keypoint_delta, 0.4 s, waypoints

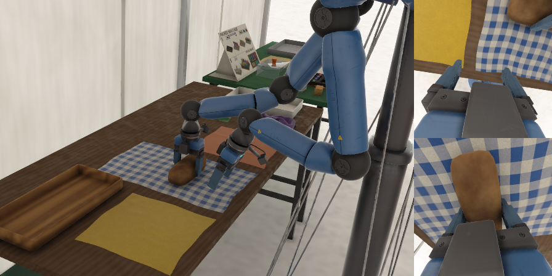R -9 806 1577, 0 100 0, -90 0 44, 75. L 94 724 1369, -32 94 13, 44 3 90, 94. Base. Camera 1632, 3 40 92, 100 -7 0

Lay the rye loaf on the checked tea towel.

R501503500516501491483501508 L500500500 B500500500
